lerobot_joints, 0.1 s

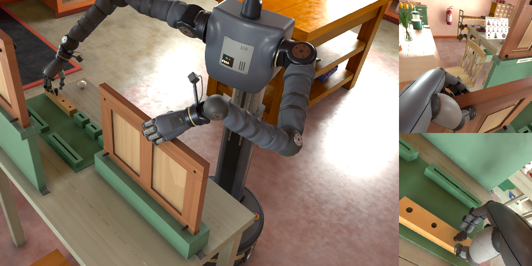R joints -33 97 -29 63 20 21 91, 344 -738 73, 0 0 -100, 97 -26 0, 28, tips 15 26 124, 23 69 126, 6 68 126, -10 40 66, -21 39 60. L joints 62 19 -41 90 69 -67 45, 599 -40 380, -19 -69 -70, -94 33 -6, 18, tips 17 -31 124, 21 -65 126, 4 -63 124, -13 -62 121, -27 -60 108. Torso joints 835. Base. Camera 1399 510 1194, -69 -33 -65, -51 86 10
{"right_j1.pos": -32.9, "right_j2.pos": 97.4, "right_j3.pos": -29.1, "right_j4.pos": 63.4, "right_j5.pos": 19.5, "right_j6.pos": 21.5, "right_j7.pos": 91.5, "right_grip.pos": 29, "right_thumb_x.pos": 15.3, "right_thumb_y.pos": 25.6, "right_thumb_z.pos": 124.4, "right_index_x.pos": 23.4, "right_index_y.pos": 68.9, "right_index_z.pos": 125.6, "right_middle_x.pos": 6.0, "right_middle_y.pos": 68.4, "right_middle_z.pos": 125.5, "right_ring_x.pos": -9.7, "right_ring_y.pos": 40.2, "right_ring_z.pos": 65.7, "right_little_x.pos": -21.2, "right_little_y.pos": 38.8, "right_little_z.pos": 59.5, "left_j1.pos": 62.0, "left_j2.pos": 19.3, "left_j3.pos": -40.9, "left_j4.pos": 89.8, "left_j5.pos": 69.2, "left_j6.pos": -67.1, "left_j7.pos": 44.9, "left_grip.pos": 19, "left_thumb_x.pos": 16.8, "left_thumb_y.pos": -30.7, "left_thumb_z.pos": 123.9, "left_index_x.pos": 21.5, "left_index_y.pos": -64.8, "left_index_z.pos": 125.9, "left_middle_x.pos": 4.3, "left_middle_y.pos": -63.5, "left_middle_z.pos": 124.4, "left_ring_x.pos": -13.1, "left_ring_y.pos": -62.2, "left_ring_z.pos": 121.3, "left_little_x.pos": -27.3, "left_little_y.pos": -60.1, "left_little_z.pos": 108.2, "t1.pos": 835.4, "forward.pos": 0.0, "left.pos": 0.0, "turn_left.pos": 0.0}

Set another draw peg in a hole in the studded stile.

{"right_j1.pos": -33.3, "right_j2.pos": 97.4, "right_j3.pos": -28.7, "right_j4.pos": 63.3, "right_j5.pos": 19.2, "right_j6.pos": 21.5, "right_j7.pos": 91.8, "right_grip.pos": 21, "right_thumb_x.pos": 15.3, "right_thumb_y.pos": 30.6, "right_thumb_z.pos": 124.4, "right_index_x.pos": 23.4, "right_index_y.pos": 62.9, "right_index_z.pos": 125.6, "right_middle_x.pos": 6.0, "right_middle_y.pos": 63.4, "right_middle_z.pos": 125.5, "right_ring_x.pos": -9.8, "right_ring_y.pos": 40.2, "right_ring_z.pos": 65.7, "right_little_x.pos": -21.4, "right_little_y.pos": 39.0, "right_little_z.pos": 59.2, "left_j1.pos": 61.9, "left_j2.pos": 19.2, "left_j3.pos": -41.0, "left_j4.pos": 89.6, "left_j5.pos": 69.0, "left_j6.pos": -67.1, "left_j7.pos": 45.1, "left_grip.pos": 4, "left_thumb_x.pos": 17.9, "left_thumb_y.pos": -61.9, "left_thumb_z.pos": 110.8, "left_index_x.pos": 20.6, "left_index_y.pos": -47.4, "left_index_z.pos": 120.0, "left_middle_x.pos": 4.3, "left_middle_y.pos": -53.4, "left_middle_z.pos": 119.8, "left_ring_x.pos": -12.2, "left_ring_y.pos": -58.7, "left_ring_z.pos": 120.2, "left_little_x.pos": -27.1, "left_little_y.pos": -58.4, "left_little_z.pos": 107.7, "t1.pos": 835.3, "forward.pos": 0.0, "left.pos": 0.0, "turn_left.pos": 0.0}
